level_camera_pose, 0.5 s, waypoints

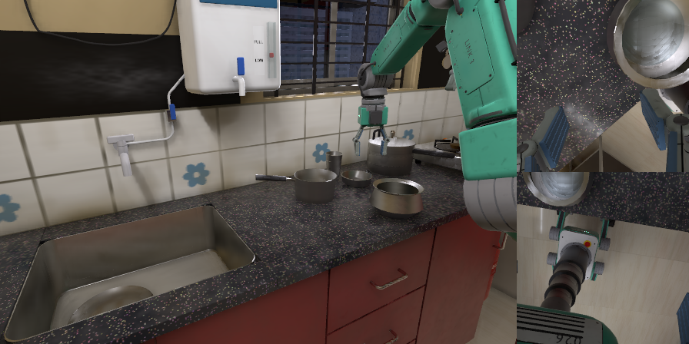R 575 53 833, 0 100 0, 92 0 40, 116. L 330 226 850, 2 100 -1, 99 -3 -13, 62. Camera 1286, -1 31 95, 100 3 0
R644513458500600500592500540116 L583557463502600499599497487062

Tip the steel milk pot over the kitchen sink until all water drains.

L592570470503600499597497477062
